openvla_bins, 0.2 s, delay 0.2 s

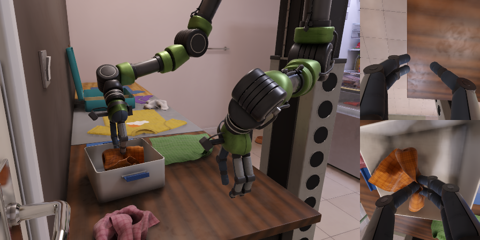R -182 91 823, 9 99 10, -46 -5 89, 0, tips 0 -9 145, 12 4 146, -12 3 146. L 119 150 609, -1 96 28, -34 -27 90, 36, tips 0 27 146, 12 -26 146, -12 -26 146. Base. Camera 425, 1 -96 -28

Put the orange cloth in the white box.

123 138 139 151 125 140 0 128 128 128 128 128 128 128 128 128 128 128 128 128 128 128 73 128 128 128 128 128 128 128 128 128 128 128 128
